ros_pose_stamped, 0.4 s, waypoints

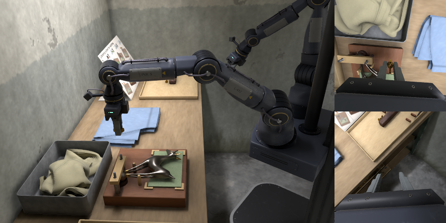R 452 -108 156, 52 10 -85, -5 -99 -15, 50. L 453 642 171, 0 0 -100, 59 -81 0, 18. Base. Camera -276 1175 731, 59 -64 -49, -75 -65 -5
right_pose: {position: {x: 0.4516, y: -0.1077, z: 0.1561}, orientation: {x: -0.961, y: 0.044, z: -0.266, w: 0.063}}
right_gripper: {position: 0.0501}
left_pose: {position: {x: 0.4528, y: 0.6422, z: 0.1712}, orientation: {x: 0.950, y: 0.311, z: 0.000, w: 0.001}}
left_gripper: {position: 0.0175}
base: {forward: 0.0000, left: 0.0000, turn_left: 0.000}

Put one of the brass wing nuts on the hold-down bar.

right_pose: {position: {x: 0.4514, y: -0.1067, z: 0.1564}, orientation: {x: -0.961, y: 0.044, z: -0.266, w: 0.064}}
left_pose: {position: {x: 0.4527, y: 0.6431, z: 0.1705}, orientation: {x: 0.950, y: 0.311, z: 0.000, w: 0.001}}
left_gripper: {position: 0.0000}
base: {forward: -0.0624, left: 0.0921, turn_left: -0.010}
